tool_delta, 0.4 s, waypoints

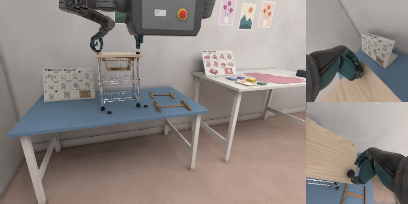R -110 53 1316, 0 100 0, 0 0 100, 42, tips 14 19 125, 24 75 125, 6 75 125, -10 40 66. L -432 85 1408, 1 100 1, 100 -1 2, 22, tips 16 -29 124, 24 -65 125, 6 -65 125, -10 -40 63. Base. Camera 529, 1 34 94, 100 -2 0

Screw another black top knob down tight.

R500500500500500500501t500500500i500500500m500501500r500500499 L501499499500500545485t502474490i498515495m500514494r500500496 B500499500
